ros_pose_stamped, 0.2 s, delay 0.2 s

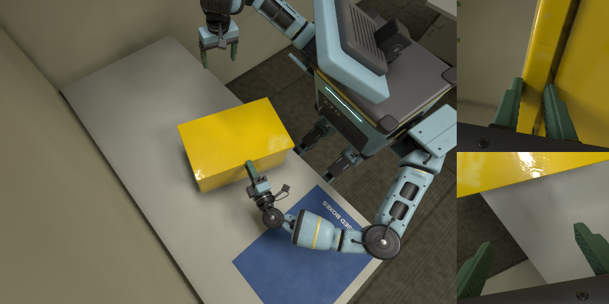R 449 -330 412, 0 0 -100, 98 -19 0, 89. L 507 -37 176, -19 -98 3, 0 -3 -100, 24. Base. Camera 785 238 1022, -26 -38 -89, -84 54 1
right_pose: {position: {x: 0.4493, y: -0.3300, z: 0.4123}, orientation: {x: 0.771, y: 0.636, z: 0.001, w: 0.000}}
right_gripper: {position: 0.0891}
left_pose: {position: {x: 0.5065, y: -0.0372, z: 0.1757}, orientation: {x: -0.068, y: -0.695, z: 0.713, w: 0.065}}
left_gripper: {position: 0.0238}
base: {forward: 0.0000, left: 0.0000, turn_left: 0.000}

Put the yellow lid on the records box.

right_pose: {position: {x: 0.4492, y: -0.3300, z: 0.4128}, orientation: {x: 0.771, y: 0.637, z: 0.000, w: 0.000}}
left_pose: {position: {x: 0.5062, y: -0.0396, z: 0.1610}, orientation: {x: -0.070, y: -0.697, z: 0.711, w: 0.063}}
left_gripper: {position: 0.0091}
base: {forward: 0.0003, left: -0.0002, turn_left: 0.000}
